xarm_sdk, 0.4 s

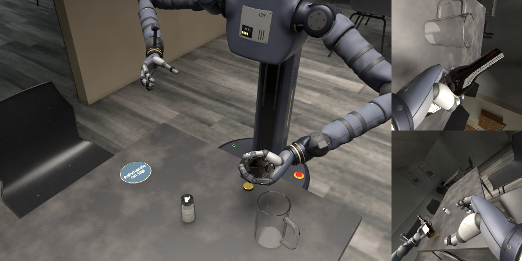R 452 -153 202, 17 97 -18, 99 -17 0, 88, tips 15 -5 124, 21 98 126, 4 98 125, -12 98 122, -28 97 106. L 596 276 131, 54 -80 26, -68 -24 70, 16, tips 16 -26 121, 20 -61 122, 3 -53 123, -12 -57 120, -28 -75 109. Camera 1232 648 787, -61 -52 -59, -63 77 -3
right.set_servo_cartesian([451.8, -153.3, 202.3, 178.5, -79.8, 81.6])
right.set_gripper_position(780)
right.move_thumb(15.1, -4.9, 124.4)
right.move_index(20.9, 98.0, 125.7)
right.move_middle(3.8, 98.2, 125.1)
right.move_ring(-12.2, 98.3, 121.7)
right.move_little(-27.8, 97.5, 105.9)
left.set_servo_cartesian([595.6, 275.9, 130.8, 69.7, -42.0, 48.1])
left.set_gripper_position(142)
left.move_thumb(15.5, -26.1, 121.3)
left.move_index(20.2, -61.4, 122.0)
left.move_middle(2.8, -52.9, 123.3)
left.move_ring(-12.3, -57.4, 120.0)
left.move_little(-27.6, -75.3, 108.8)

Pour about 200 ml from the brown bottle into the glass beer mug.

right.set_servo_cartesian([451.2, -153.6, 202.4, 178.3, -79.8, 81.7])
right.set_gripper_position(779)
right.move_thumb(15.2, -4.9, 124.4)
right.move_index(20.8, 98.0, 125.7)
right.move_middle(3.8, 98.4, 125.1)
right.move_ring(-12.1, 98.4, 121.7)
right.move_little(-28.1, 99.0, 105.6)
left.set_servo_cartesian([598.7, 279.1, 136.6, 69.9, -28.5, 48.0])
left.set_gripper_position(10)
left.move_thumb(16.5, -57.3, 111.3)
left.move_index(20.1, -46.2, 117.4)
left.move_middle(5.1, -42.0, 117.7)
left.move_ring(-11.5, -50.9, 117.5)
left.move_little(-27.5, -72.4, 108.8)
